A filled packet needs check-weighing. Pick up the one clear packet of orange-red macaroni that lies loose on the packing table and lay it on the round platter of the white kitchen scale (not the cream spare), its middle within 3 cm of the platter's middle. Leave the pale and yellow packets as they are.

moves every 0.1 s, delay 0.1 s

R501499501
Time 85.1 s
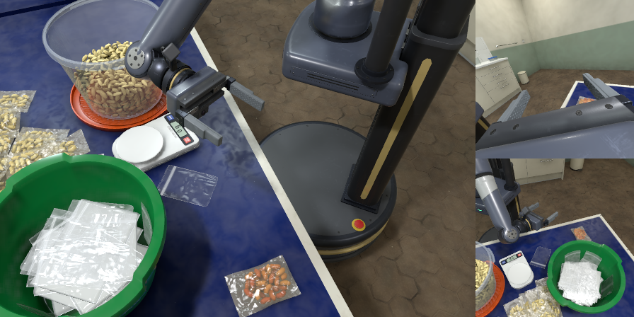C552 R500625365578507437438489422110e501558433

R501501499502501500500
R502503497505504500500
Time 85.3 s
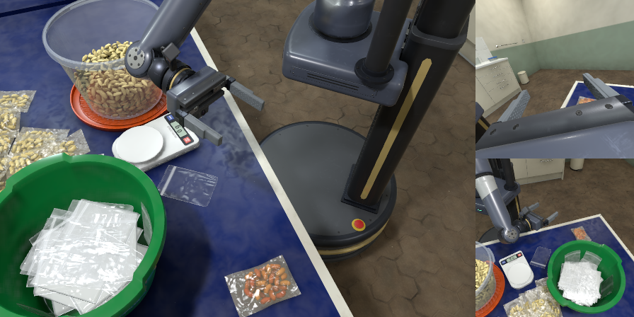C552 R500625365578507437438489422110e501558433

R504506494508507500500
R504508493511508499500
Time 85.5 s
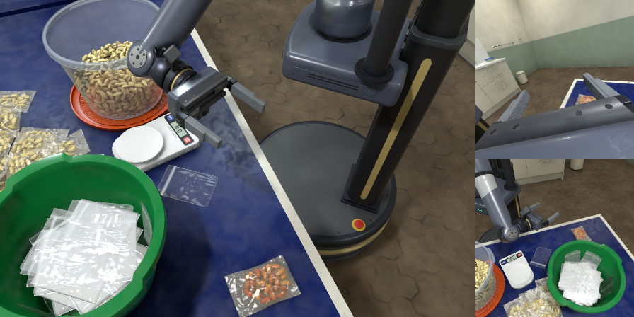C552 R501626364575510435435493424110e502557433

R504509491513510499500
R505510490514511499500
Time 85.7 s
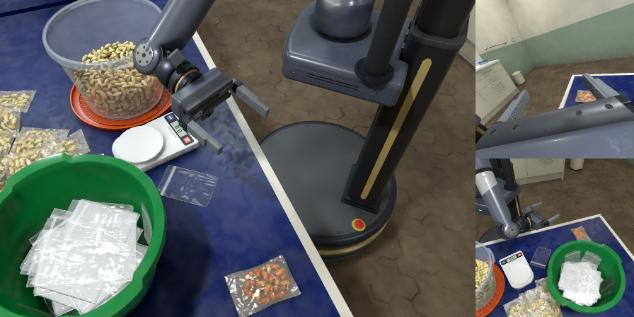C552 R502628362571515431430500428110e503555434

R505511489515512500500
R505512489515512500500
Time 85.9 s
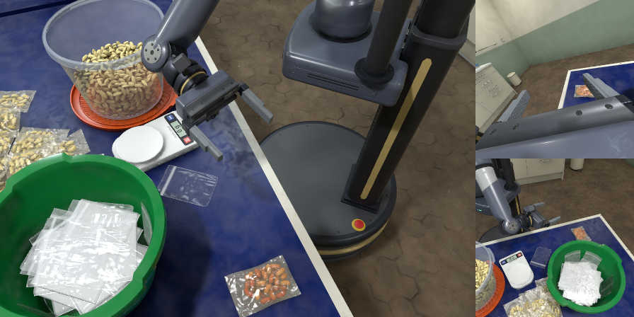C552 R503631360565523427424508435110e506552434

R505512489515512500500
R504512489515513501500
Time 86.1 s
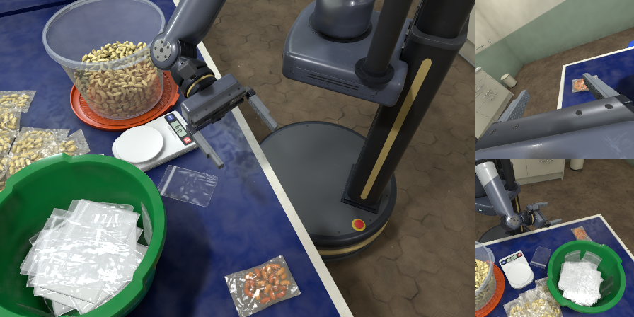C552 R504633357558531425419515443110e509549433

R505513489514513501500
R505513490513513501500
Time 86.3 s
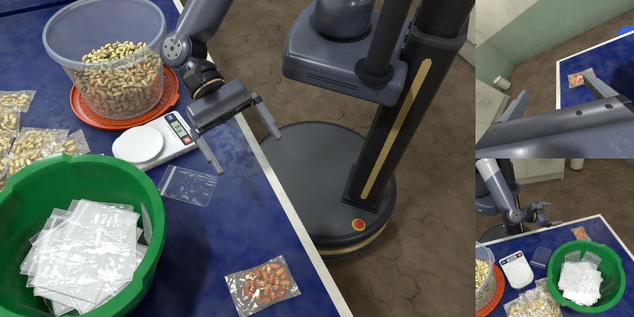C552 R504636355550540423414520454110e512546433

R505513489513514501500
R505513489513514501500
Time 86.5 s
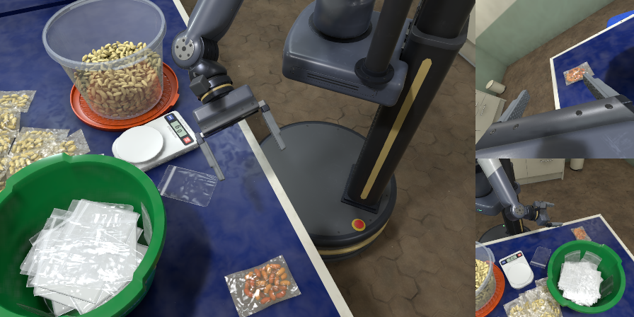C552 R505639352542548423409524465110e516544432

R505513489513514502500
R504514489512515503500
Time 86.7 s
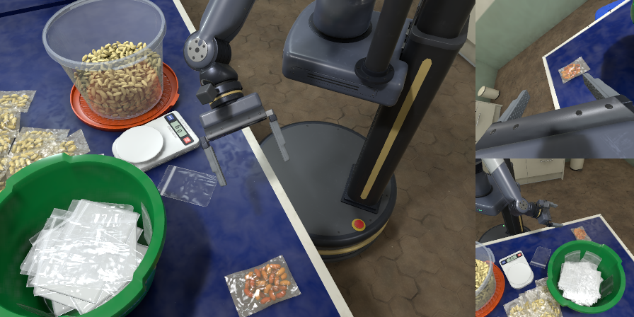C552 R506642350534555424406526477110e520542430

R505514488511515503500
R505514488510515503500
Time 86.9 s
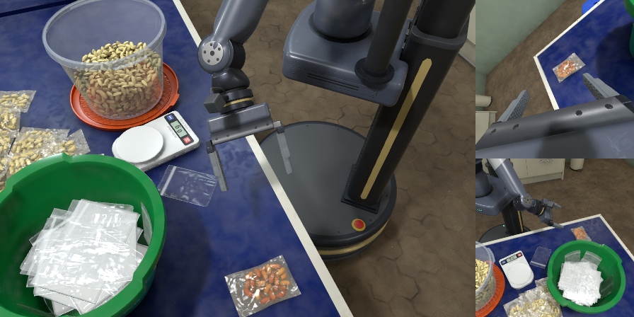C552 R507646347524563426404526490110e524541429

R504514489509516503500
R504514489509517503500
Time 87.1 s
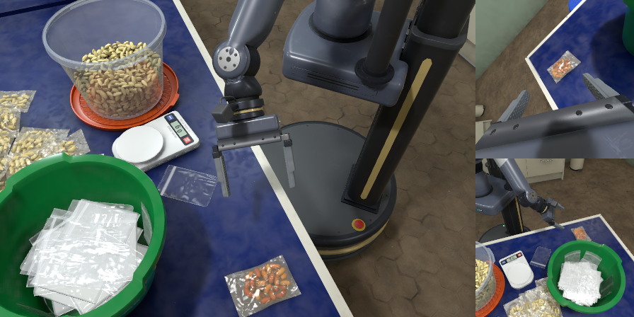C552 R508649344514568428403524503110e527540426

R504514488508517504500
R504513488506517505500
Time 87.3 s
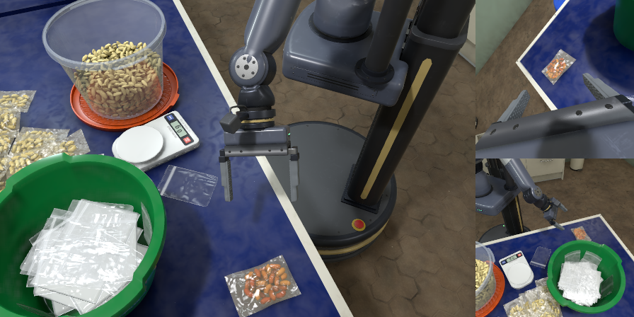C552 R509652342504573432404521517110e531540424

R504513488505517505500
R504513488504518506500
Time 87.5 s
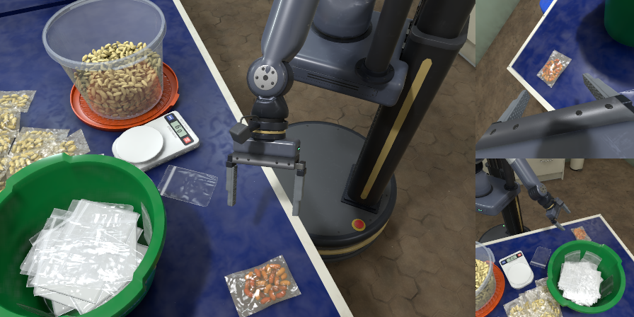C552 R510655339492576435406517530110e535541420

R503514488503518506500
R502514488502518507500
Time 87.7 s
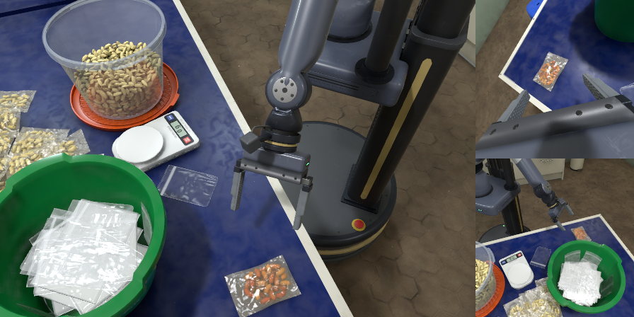C552 R511658336481577439411512543110e539543417

R502513489501517507500
R502511488499517508500
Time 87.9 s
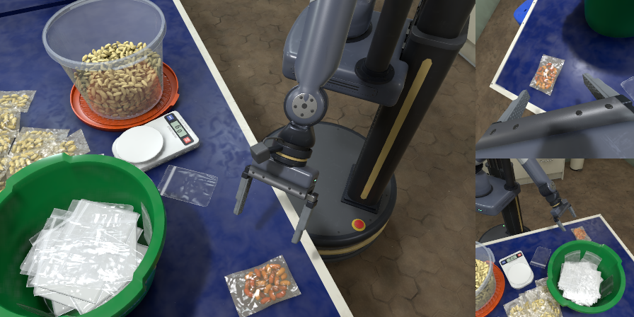C552 R511661333469577444417507555110e543546412

R501511489498517508500
R501512490497517508500
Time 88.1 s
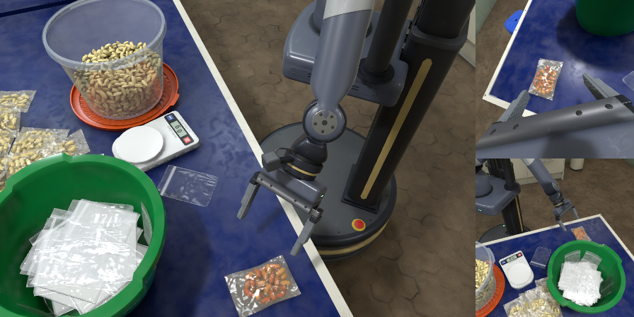C552 R511664331458574448424503565110e547549408

R500510491496516508500
R499508492496513507500
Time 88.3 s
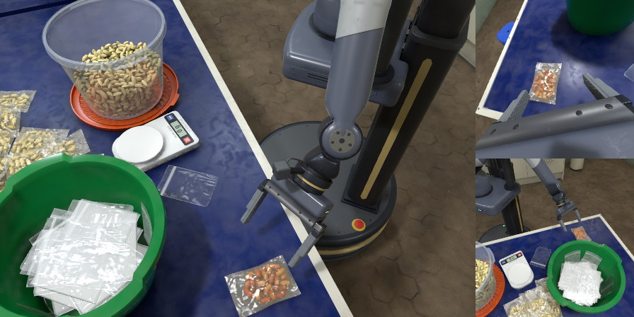C552 R512667328447570452433500574110e550554403

R499506495496510505500
R499505497497507504500
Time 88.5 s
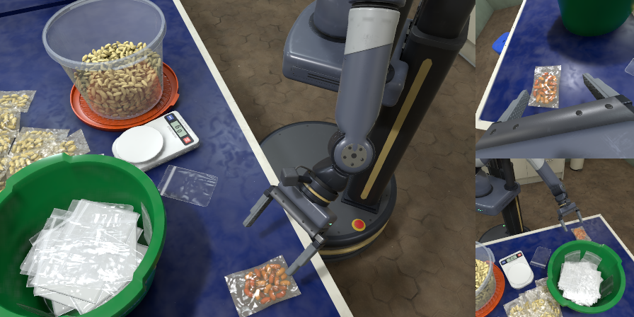C552 R512668326440566456440499580110e553559400

R499502498498504502500
hold
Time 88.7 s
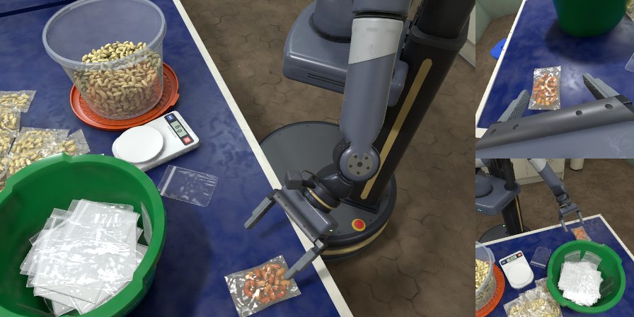C552 R511669326436564457444499583110e555562397

R500499501
hold
hold
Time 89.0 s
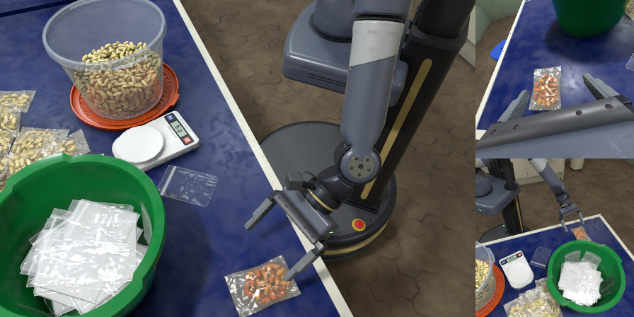C552 R511669325436564457444500583110e555562397

hold
hold
R499499502
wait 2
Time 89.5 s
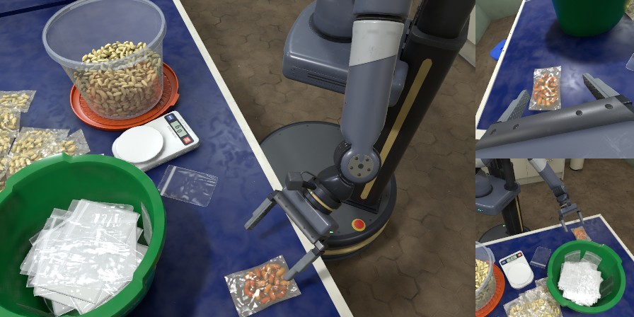C552 R511669326436564457444500583110e555562397

R500499499
R499500493499501501500
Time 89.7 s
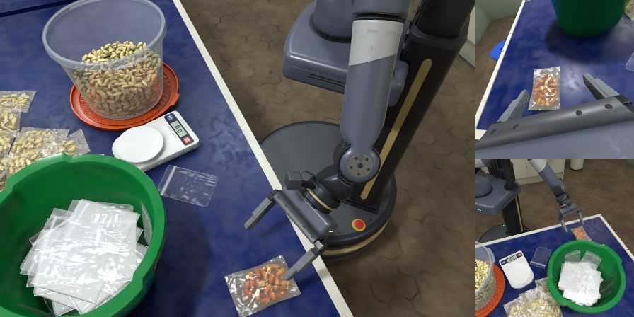C552 R511669326436564457444500583110e555562397

R498503485498501502500
R497510478498500504500
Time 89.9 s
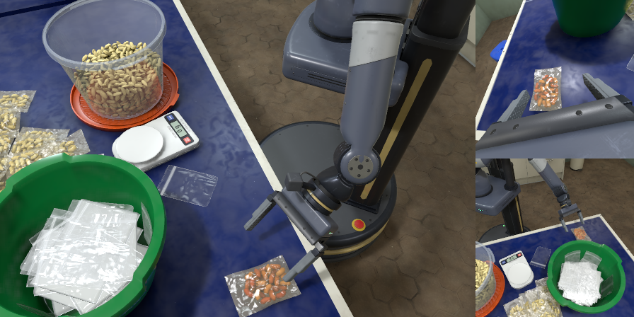C552 R511669324435563457445500583110e555563397

R497516475498500504500
R497519482498500503500
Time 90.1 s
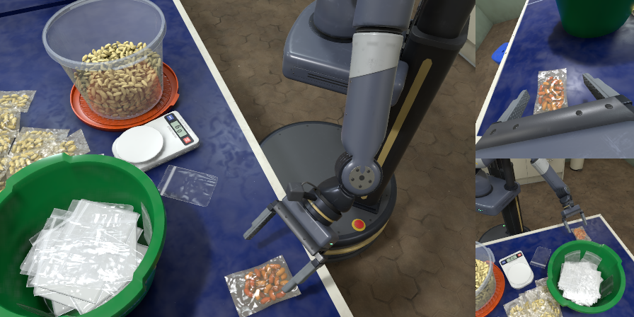C552 R510671319434561456445500584110e555568394

R498519491498500502500
R499516498
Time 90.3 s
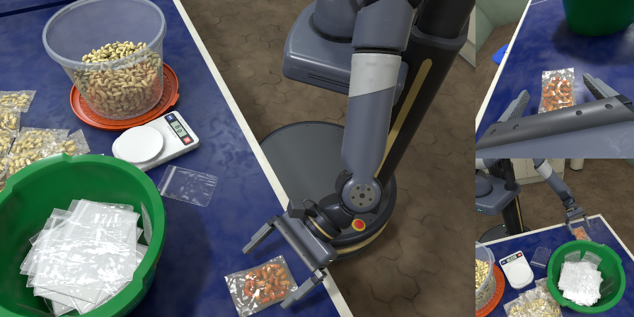C552 R510676315432559456445500584110e555574391

R500513500
R500507501
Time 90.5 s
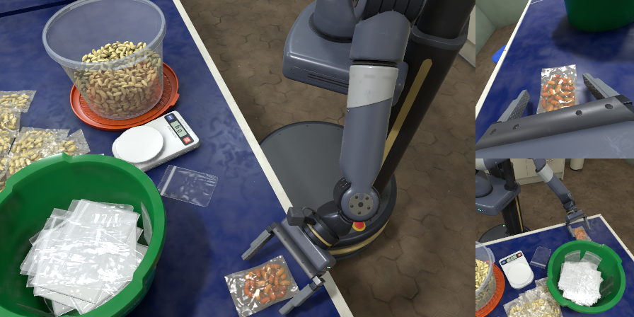C552 R510680314432558456445500584110e555578390

R500505501
hold
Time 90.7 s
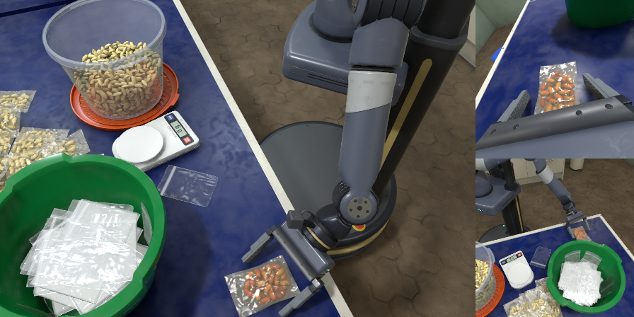C552 R510682314432558455445500584110e555580389

hold
hold
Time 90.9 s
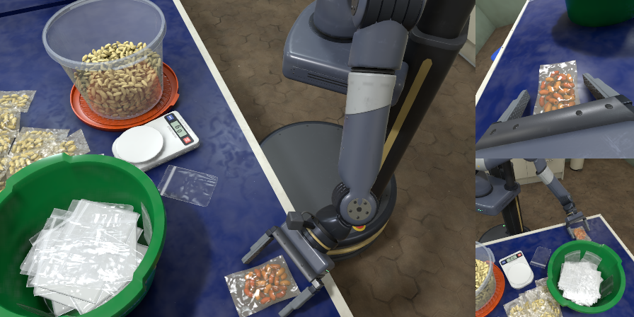C552 R510682314432558455445500584110e555581389

R500499501500500500460
R500499501500500500460
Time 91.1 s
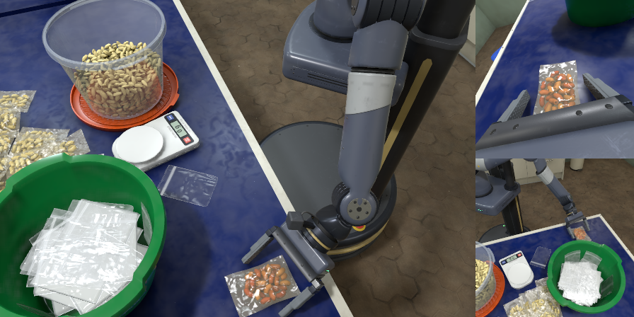C552 R510682314432558455445500584110e555581389

R500499501500500500460
R500499501500500500460
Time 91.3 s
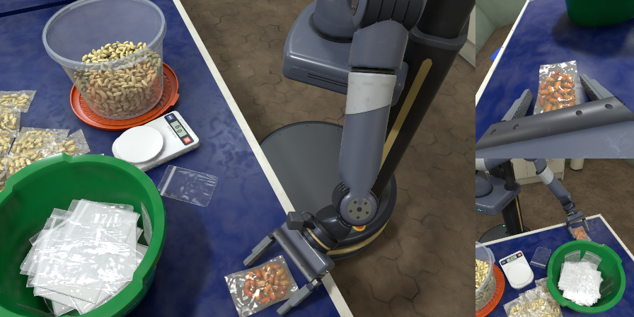C552 R510682313432558455445500584094e555581389

R499499501500500500460
hold
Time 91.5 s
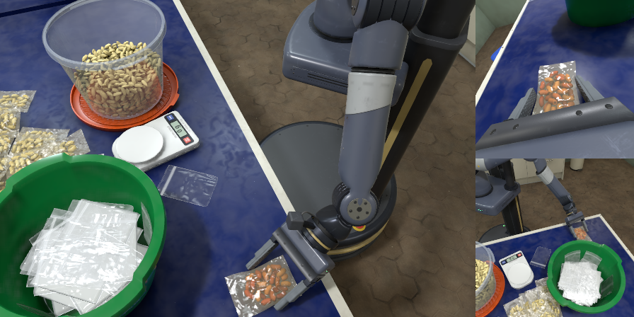C552 R510682313432558455445500584076e555581389

hold
hold
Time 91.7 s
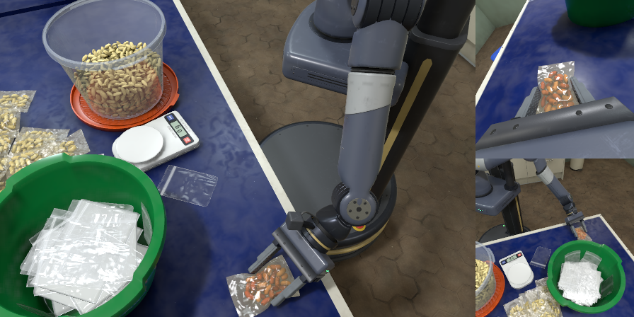C552 R510682313432558455445500584058e555581389

hold
hold
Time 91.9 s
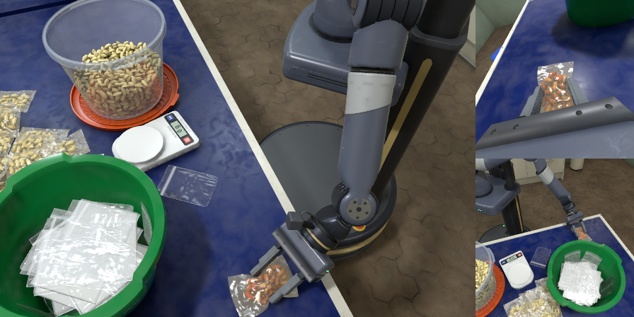C552 R510682313432558455445500584050e555581389

R500495502
R500488502
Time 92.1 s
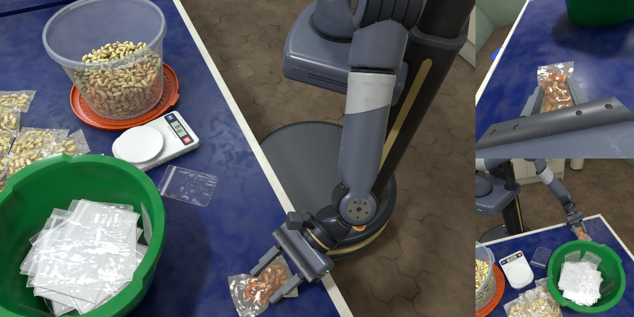C552 R510682314432558456445500584050e555581389

R498479503
R495472506
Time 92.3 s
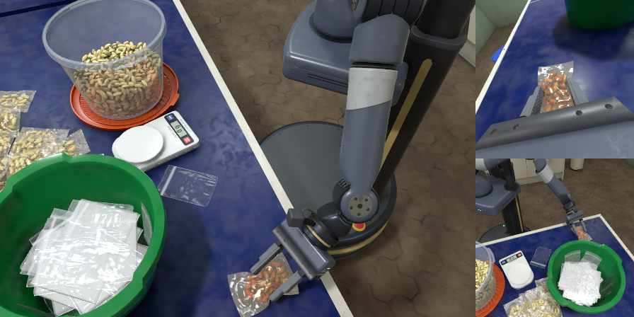C552 R510679314432558455445500584050e555579390

R492470509
R489473511
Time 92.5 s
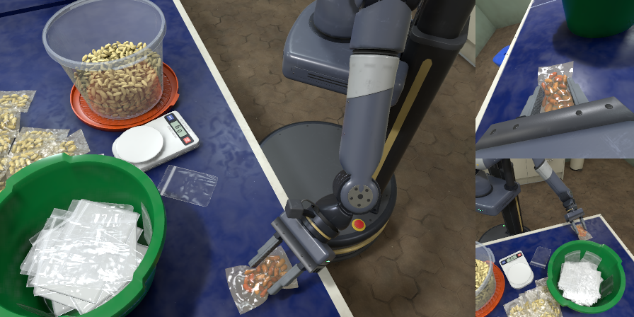C552 R508673315432558455445500584050e555574392

R491482510
R496492506
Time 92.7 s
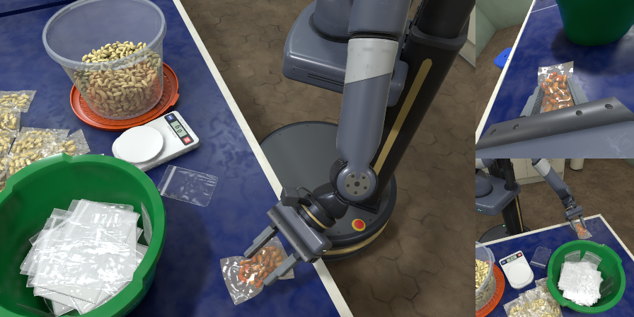C552 R506668317432558455445500584050e554568394

R499498502
hold
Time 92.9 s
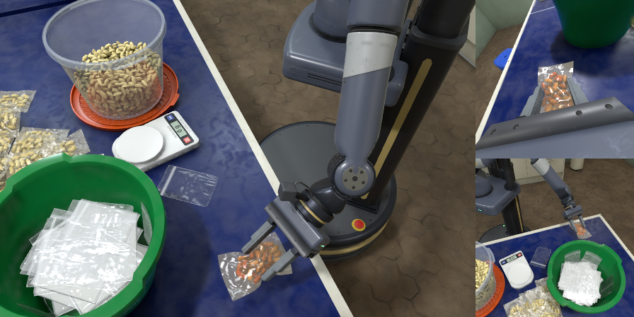C552 R506667318432558455445500584050e553566395

hold
hold
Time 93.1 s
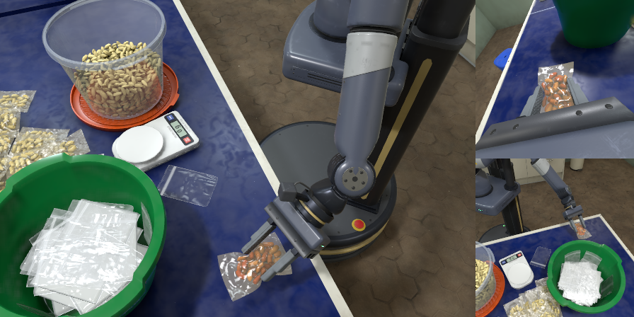C552 R505667318432558455445500584050e553566395

hold
hold
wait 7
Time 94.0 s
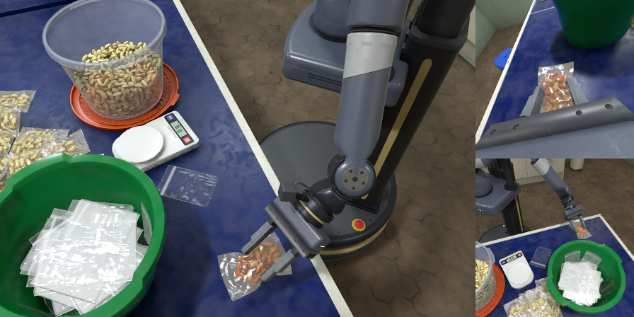C552 R505667318432558456445500584050e553566395

hold
hold
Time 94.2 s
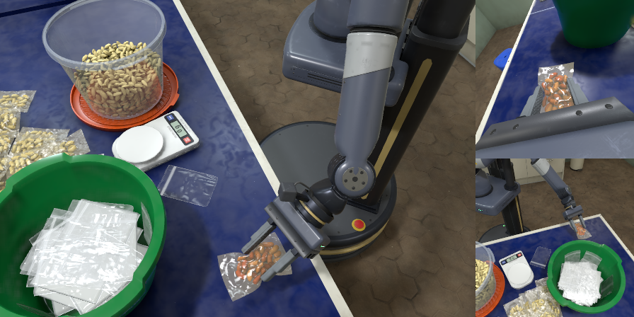C552 R505667318432558456445500584050e553566395

hold
hold
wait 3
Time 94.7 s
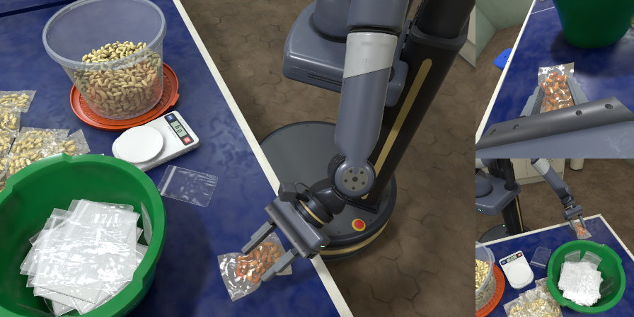C552 R505667318432558455445500584050e553566395

hold
hold
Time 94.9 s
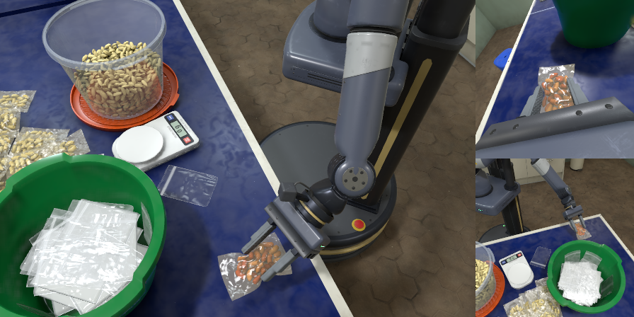C552 R505667318432558455445500584050e553566395

hold
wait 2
R497498513499502500500
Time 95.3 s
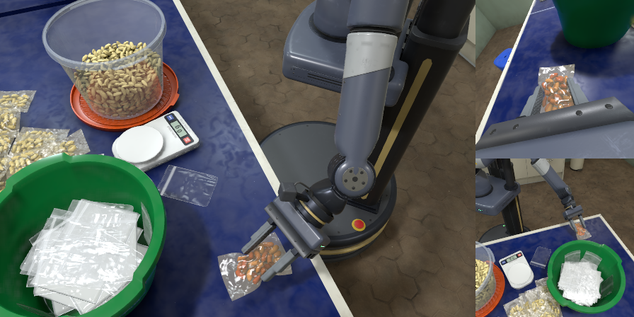C552 R505667318432558455445500584050e553566395

R493496526499504500500
R490496537500505499500
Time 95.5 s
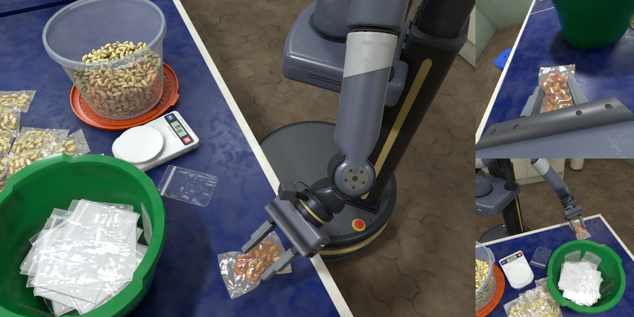C552 R505667320431558456446500584050e553565396

R487496544501506499500
R483496548500508500500
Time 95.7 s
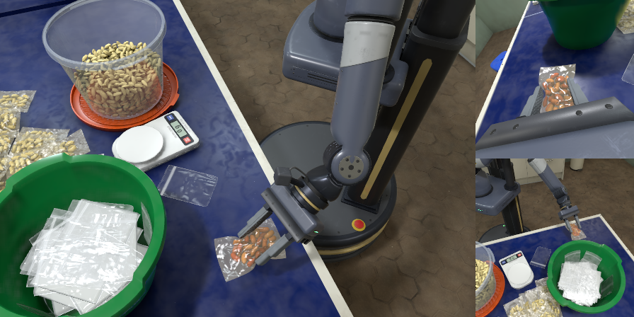C552 R503666327430558458449500586050e552562398

R480495550500509500500
R478496549500508500500
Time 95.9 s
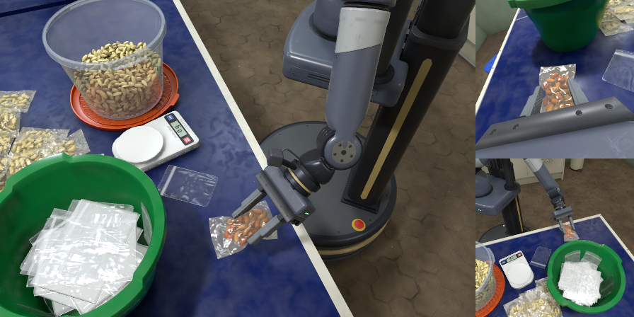C552 R499665338428558462454500589050e550558400

R475496549500508500500
R472496547501509499500
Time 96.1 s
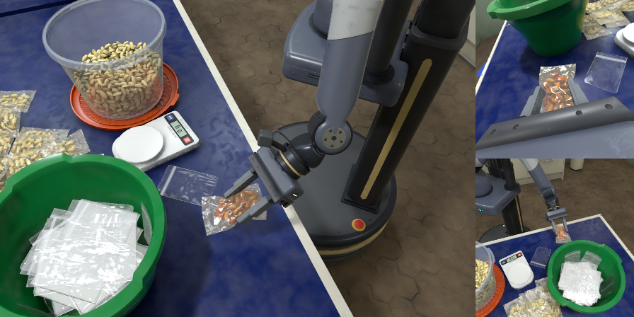C552 R495664348426558467459501591050e547555403

R470496546501509499500
R467497544500508500500
